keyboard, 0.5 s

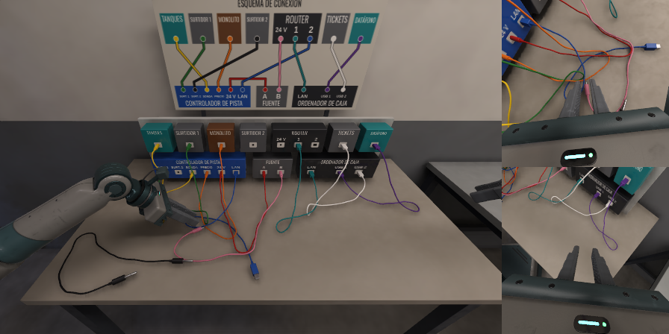R 550 344 365, -34 82 47, 81 0 58, 30. L -184 521 438, 51 82 27, 47 0 -88, 21. Base. Head 0 36. Camera 589, 0 59 81, 100 0 0

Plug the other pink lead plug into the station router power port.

L> f12 s1
